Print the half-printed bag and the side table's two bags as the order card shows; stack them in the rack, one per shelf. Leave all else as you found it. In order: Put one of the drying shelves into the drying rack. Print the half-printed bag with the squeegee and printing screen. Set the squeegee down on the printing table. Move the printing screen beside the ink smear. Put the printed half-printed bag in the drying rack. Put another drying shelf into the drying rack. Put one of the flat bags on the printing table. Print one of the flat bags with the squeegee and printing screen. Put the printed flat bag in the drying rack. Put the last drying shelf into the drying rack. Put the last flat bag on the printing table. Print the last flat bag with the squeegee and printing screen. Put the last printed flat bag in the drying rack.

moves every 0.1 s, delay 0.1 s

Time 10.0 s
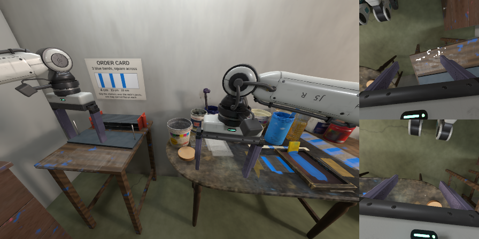C527 R532575317500600500402500521128e595519277 L414566346500600500402500521128e382513280 E512527

hold
R500498500 L500498500
R500493500e500493500 L500493500e500493500
R500486500e500486500 L500486500e500485500
R500480500e500481500 L500480500e500481500
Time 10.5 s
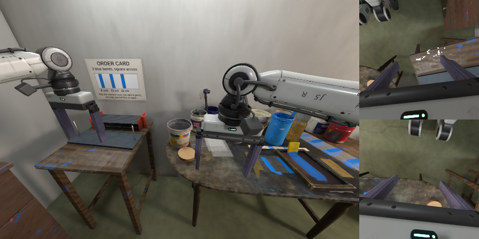C527 R532574317500600500402500521128e595519277 L414566346500600500402500521128e382514280 E512527

R500476500e499478500 L500476500e501479500
R500476500e499478500 L500477500e501479500
R500479500e500480500 L500479500e500480500
R500481500e500480500 L500481500e500480500
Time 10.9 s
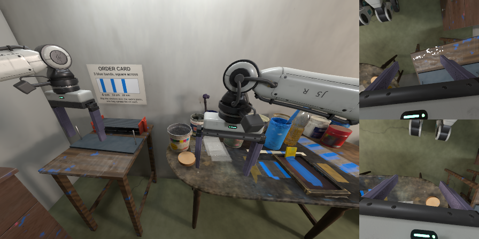C527 R532573317500600500402500521128e595519277 L414564346500600500402500521128e383513280 E512527

R500481500e500481500 L500481500e500481500
R500481500e500481500 L500480500e500481500
R500481500e500481500 L500480500e500481500
R500483500e500481500 L500482500e500481500
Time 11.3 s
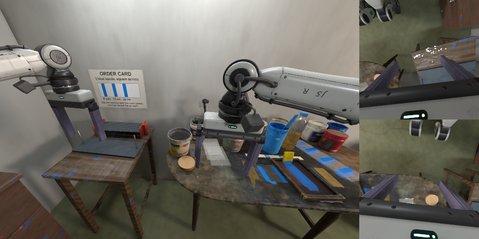C527 R532573317500600500402500521128e595519277 L414564346500600500402500521128e383513280 E512527

R500482500e500481500 L500482500e500481500
R500480500e500481500 L500481500e500481500
R500481500e500482500 L500482500e500482500
R500483500e500483500 L500483500e500482500
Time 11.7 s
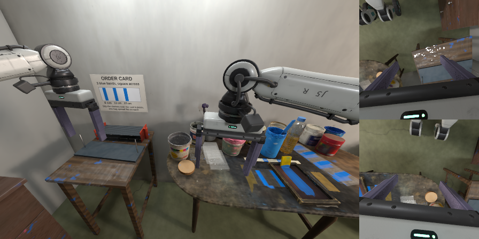C527 R532573317500600500402500521128e595519277 L414564346500600500402500521128e383513280 E512527

R500485500e500483500 L500485500e499483500
R500489500e501485501 L500489500e498485500
L500495500
hold
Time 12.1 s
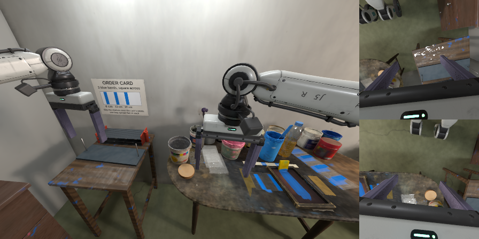C527 R532575317500600500402500521128e595519277 L414566347500600500402500521128e382514280 E512527

hold
hold
hold
R512502499500500500491 L511505499500500500491
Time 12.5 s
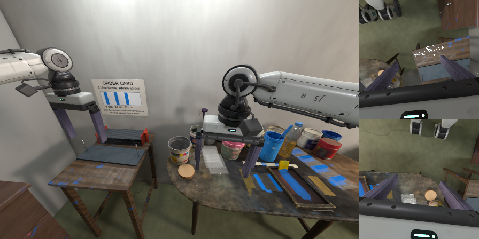C527 R532575317500600500402500521128e595519277 L414566346500600500402500521128e382513280 E512527

R525505499500500500477 L524510498500500500477
R536508498 L535514497
R542509497500500500462 L540516496500500500462e511495510
R545510497 L542518495e513493511
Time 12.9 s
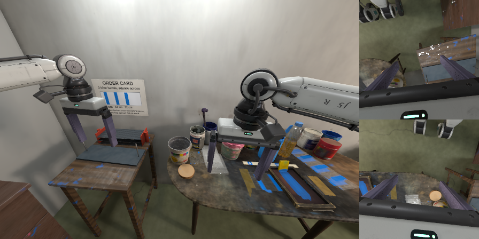C527 R544577316500600500402500521123e603521273 L426571345500600500402500521120e384513282 E512527

R546510497500500500464 L543518495500500500466e515494513
R545510497 L543518495e517496516
R545511498499500499488 L543518495500500499488e519497516
R543510498 L541517496e520497515
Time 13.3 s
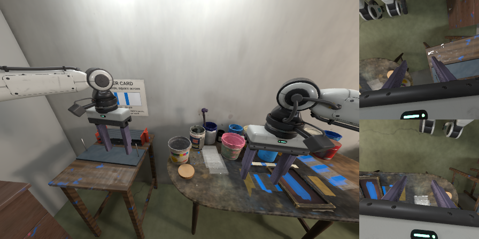C527 R565582315499600500402499521066e616526262 L445579343499600500402499521066e391510289 E512527

R539508498500500500494 L537516496500500499494e520497515
R529506498 L528511497
R519504499 L518508498
R509502500 L509504500
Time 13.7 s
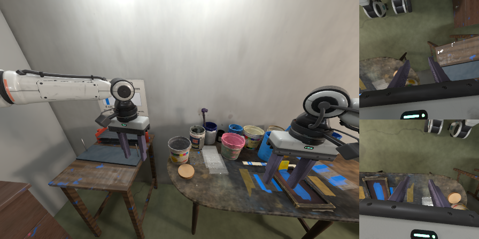C527 R580586314499600500402499521058e623529253 L459585341499600500402499521057e400509295 E512527

hold
hold
hold
hold
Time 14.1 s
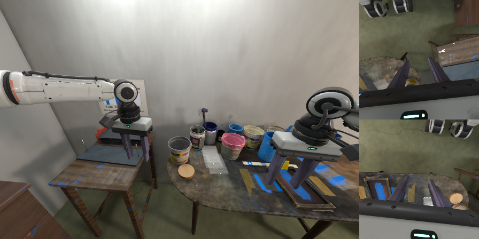C527 R581586314500600500402500521058e624530252 L461586341500600500402500521057e402509296 E512527

E502500
E518504
E547510
E580517
E605523
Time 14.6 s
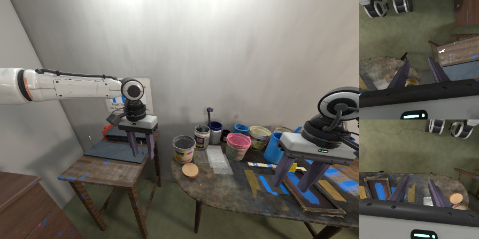C528 R587586308500600500404500528058e625529243 L469586344500600500404500528057e407509303 E516528

E615525
E606523
E580517
hold
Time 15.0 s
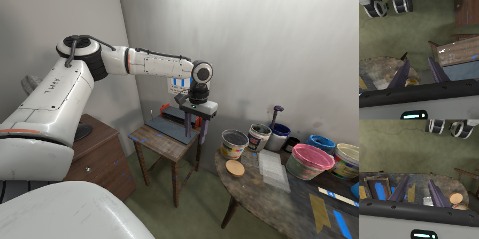C534 R613584261500600500427500568058e618527187 L524584347500600500427500568057e450507338 E542534

hold
hold
hold
hold
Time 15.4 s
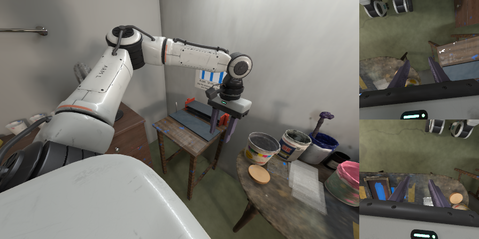C536 R616583243500600500438500579058e610527169 L542583342500600500438500579057e467506345 E551535

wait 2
E495501
E475507
E443515
E409523
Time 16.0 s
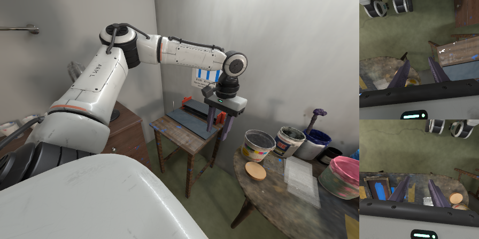C537 R615583250500600500434500575058e613526176 L536583344500600500434500575057e461506344 E548536

E385529
E376531
E384529
E409522
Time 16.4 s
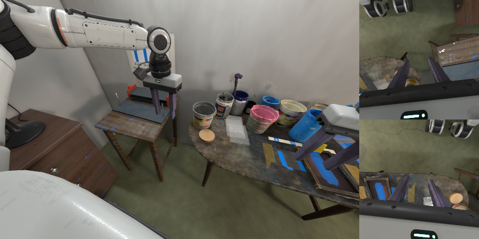C544 R593580303500600500407500536058e626524236 L479581349500600500407500536057e413504313 E520543

E444514
hold
hold
hold
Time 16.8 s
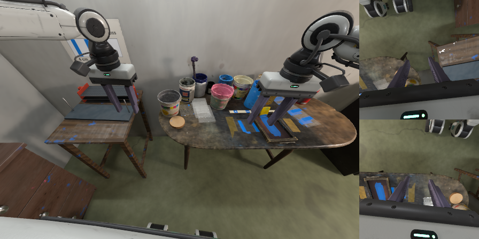C547 R573579325500600500401500511058e621523268 L450579341500600500401500511057e395502290 E506547

hold
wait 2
L504487495
L509472491
L513461488
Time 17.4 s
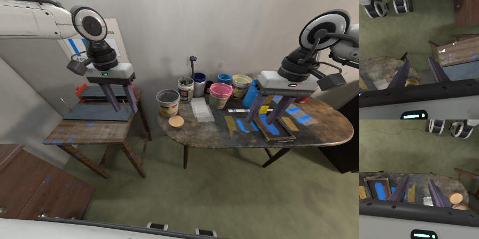C547 R572579325500600500401500511058e621523268 L450577340500600500401500511057e395502289 E506547

L515455486e509479492
L515454486e511478492
L514457486e511481493
L511467489
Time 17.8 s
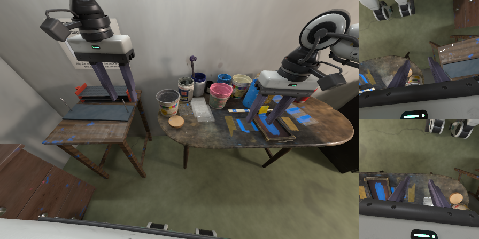C547 R572579325500600500401500511058e621523269 L456558334500600500401500510057e398493286 E506547

L507478493
R500500500 L503489497
hold
hold
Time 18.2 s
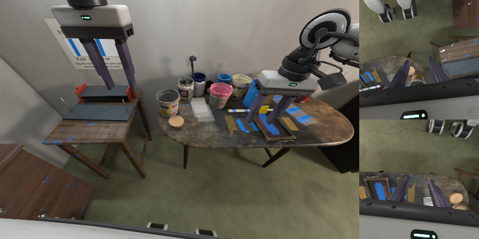C547 R572579325500600500401500511058e621523269 L460547330500600500401500511057e401489284 E506547

hold
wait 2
B500500504
B500500511
B500500518
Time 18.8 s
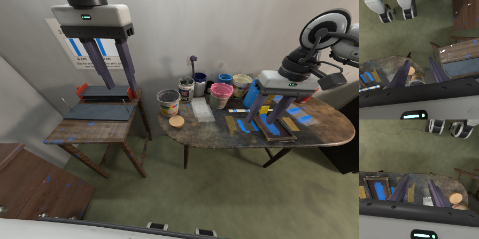C547 R572579325500600500401500511058e621523268 L460547330500600500401500511057e401489284 E506547

B500500525
B500500533
R499500500 B500500540
B500500546
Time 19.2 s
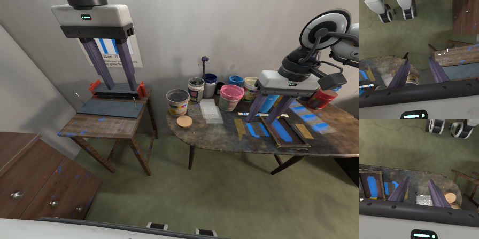C547 R572579325500600500401500511058e622523267 L460547330500600500401500511057e402489286 E506547

R499500501500499500500 L499500500 B500500552
B500500558
B500500563
B500500567
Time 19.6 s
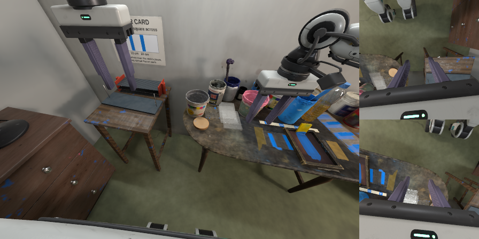C547 R572579325500600500400500510058e622523266 L459547330500600500401500511057e403489286 E506547

L500500499 B500500571
B500500575
B500500577
L499500500 B500500579
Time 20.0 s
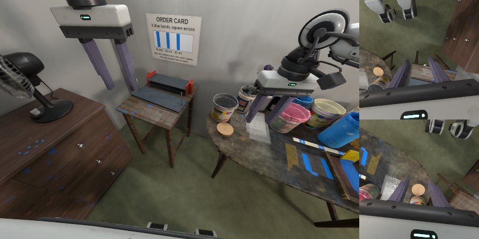C547 R572579325500600500400500510058e621523269 L459547330500600500401500510057e401489284 E506547

B500500581
B500500582
R499500500 B500500582
B500500581
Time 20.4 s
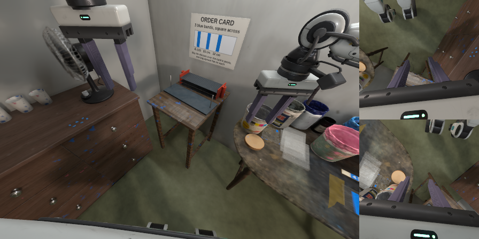C547 R572579325500600500400500510058e620523269 L459547330500600500401500511057e401489284 E506547

B500500579
B500500577
B500500574
B500500571
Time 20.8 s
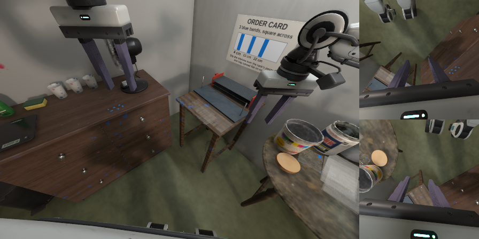C547 R572579325500600500400500510058e622523266 L459547330500600500401500511057e403489287 E506547

B500500567
B500500562
R501500500 B500500557
L501500500 B500500552
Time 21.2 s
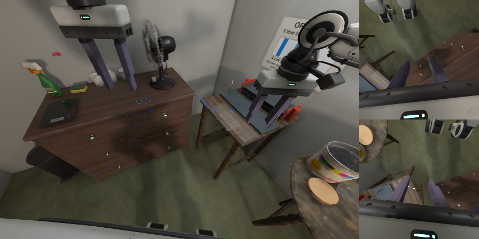C547 R572579325500600500400500510058e622523266 L459547330500600500401500511057e402489286 E506547

B500500546
B500500539
B500500532
R501500499 B500500525
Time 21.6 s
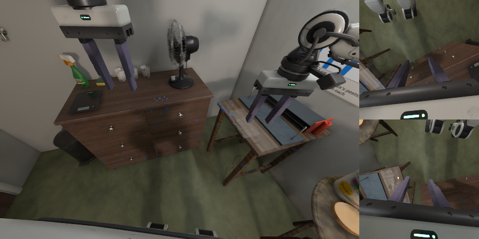C547 R572579325500600500400500510058e621523268 L459547330500600500401500511057e402489285 E506547

L501500500 B500500518
B500500510
hold
R501500500
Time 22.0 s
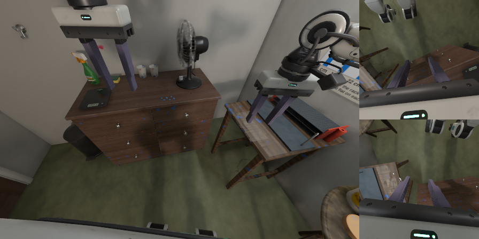C547 R572579325500600500400500510058e621523269 L460547330500600500401500511057e401489284 E506547

hold
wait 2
B501500499
B506500497
B514500492
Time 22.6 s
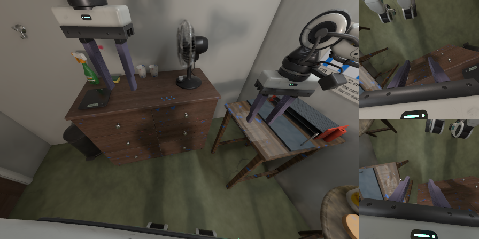C547 R572579325500600500400500510058e621523269 L460547330500600500401500511057e401489284 E506547

B523500487
B532499483
B540499478
B546499474
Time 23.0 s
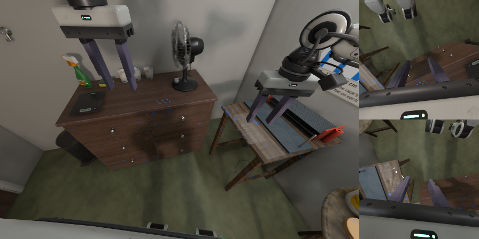C547 R572579325500600500400500510058e622523270 L460547330500600500401500511057e402489288 E506547

L501501501 B552499471
R501500500 B557498468
L501500501 B562498465
B565498463
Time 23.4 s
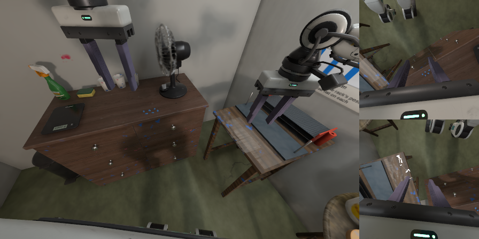C547 R573579325500600500400500510058e622523270 L460548330500600500401500511057e403489289 E506547

B567498462
B568498462
B568497462
B567497463
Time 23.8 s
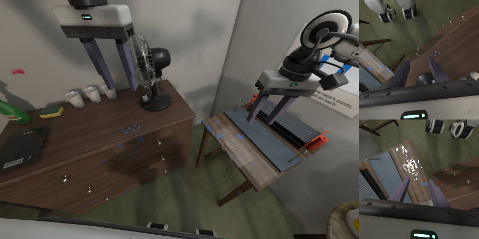C547 R573579325500600500400500510058e621523268 L460547330500600500401500511057e401489284 E506547

B564498464
B560498466
B556498469
B551499472
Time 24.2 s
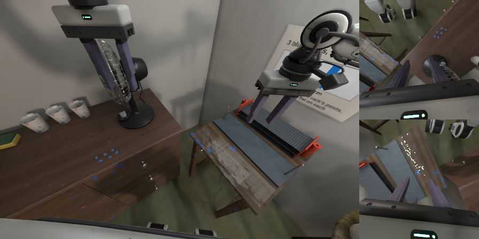C547 R573579325500600500400500510058e621523268 L460547330500600500401500511057e401489284 E506547

B544499475
B536499479
B529500484
R499500499 L499499498 B521500489
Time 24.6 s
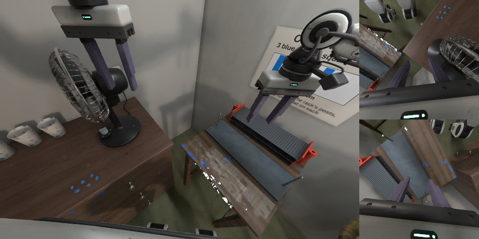C547 R573579325499600500400499510058e621523268 L460548330500600500401500511057e401489284 E506547

B512500493
B504500496
B500500493
B499500483
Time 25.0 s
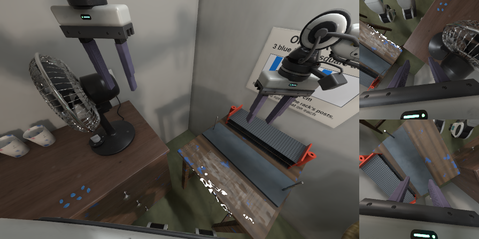C547 R572579325500600500400500510058e621523268 L460547330500600500401500511057e401489284 E506547

B500500471
R502500500 L502501501 B500500460
B500500451
B500500443
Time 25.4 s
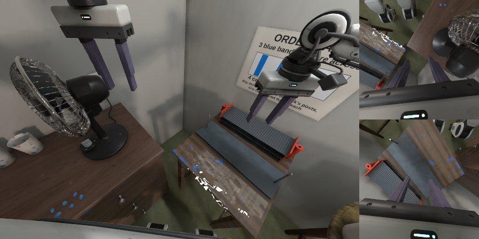C547 R573579325500600500400500510058e621523268 L460548330500600500401500511057e401489284 E506547

B501500437
B501500431
L501500501 B500500426
R501500499 B500500424
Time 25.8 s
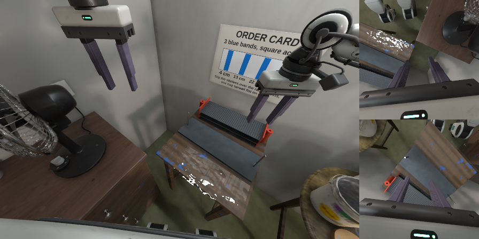C547 R573579325500600500400500510058e623523264 L460548330500600500401500511057e404489287 E506547

B500500423
R500500500 B500500424
B500500426
B500500430
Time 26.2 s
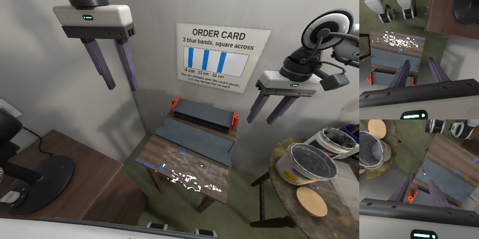C547 R573579325499600500400499510058e621523268 L460548331500600500401500511057e402489284 E506547

B500500436
B500500443
R499500500 L499500499 B500500451
B500500460
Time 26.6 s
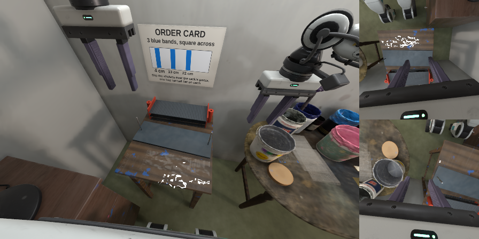C547 R573579325499600500400499510058e621523268 L460548331500600500401500511057e402489284 E506547

B500500469
R499500501 B500500480
L499500500 B500500491
L498500500
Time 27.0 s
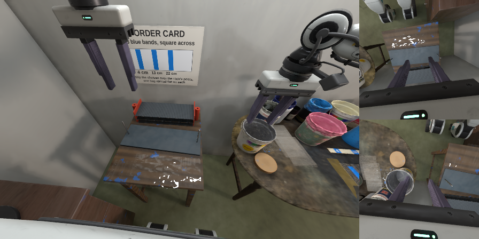C547 R572579325499600500400499510058e621523268 L460547330500600500401500511057e401489284 E506547

R499500500
hold
hold
R494505509502500500500 L496509509502500500500
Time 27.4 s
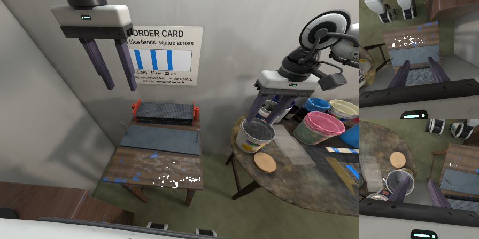C547 R572579325500600500400500510058e621523269 L460547330500600500401500511057e401489284 E506547

R487509519504500500500 L491518520504500500500
R482513526505500499500 L487526529505500499500
R479515531506500499500 L485530533506500499500
R477516533507500500500 L485532534507499499500e494514506
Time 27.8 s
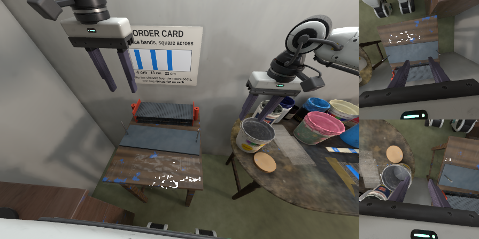C547 R567583332500600505400500510058e617524273 L456555338501600505401500511057e399493286 E506547

R477516534507500500500 L485532535507499500500e495514506
R477517534507500499500 L484532536507500500500e496515507
R477517534508500499500 L484533536507500499500e496516507
R477517534508499500500 L485532535508500499500e497516507
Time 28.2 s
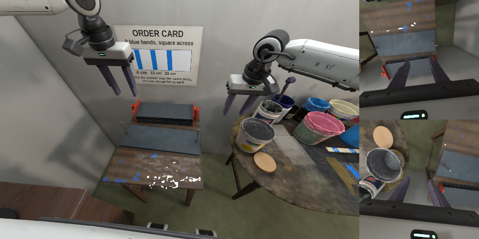C547 R557590347501599514400500510058e607527283 L450569354501599514400500510057e397500289 E506547

R477516534508499500500 L485531535508500499500e498516508
R477516534507500499500 L485532535507499499500
R476516534507500499500 L484532535507499499500
R476517534508500500500 L484532535508500500500
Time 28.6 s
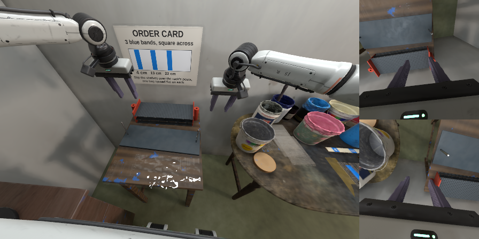C547 R547598363502597525400500509058e596531290 L443584369503597524400500509057e397508293 E506547

R477516534508500500500 L485531535508500500500
R477515533508500500500 L486531535507500499500
R477515533508499499500 L485531536507500499500e509519511
R479515531507499499500 L486530534507499499500
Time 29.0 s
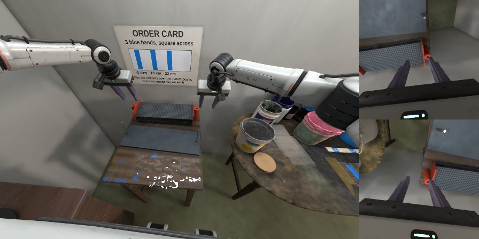C547 R537605377503594535400500509058e582535296 L436598385503594534400500509057e398517298 E506547

R482513528506500500500 L488526531507499499500
R486509522505500500500 L491520524506500500500
R490506515504500500500 L494513516504500500500
R496503507 L497506508
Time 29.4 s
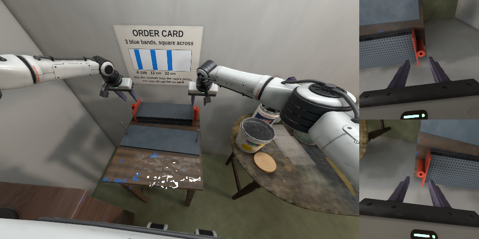C547 R529611389504590542400500509058e568540299 L430610398504590542400500509057e403526302 E506547

hold
R500499501
hold
hold
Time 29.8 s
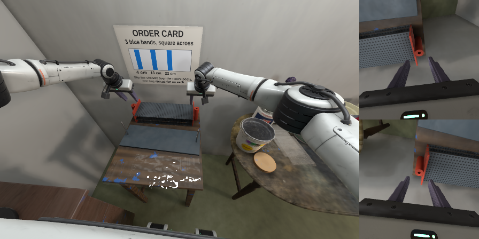C547 R528611391504590544400500509058e566541299 L429611400504590544400500509057e403528303 E506547

hold
hold
R500512500 L500512501
R500524501 L500523501
R500528501 L500528501
